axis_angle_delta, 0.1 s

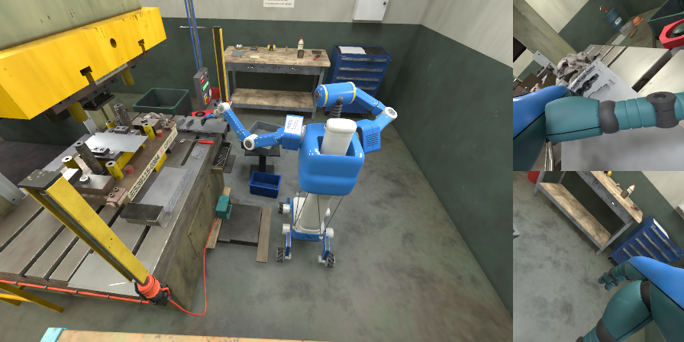R 562 -143 515, 0 0 -100, 100 0 0, 96, tips 15 -12 123, 21 106 124, 4 106 125. L 356 841 407, 1 15 -99, -10 -98 -15, 96, tips 108 16 67, 17 -112 121, 1 -109 124. Base. Camera -1070 326 1336, 71 7 -70, 11 -99 0

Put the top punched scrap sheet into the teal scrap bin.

right position: 0.0 0.0 0.0; rotation: 0.65 -0.76 -0.01 0.1
left position: 0.0 -0.1 -0.2; rotation: -0.95 0.14 0.27 0.6; gripper: 9.4; index: 0.3 0.5 0.2; middle: 0.4 0.9 0.5
base: 0.0 0.0 0.0
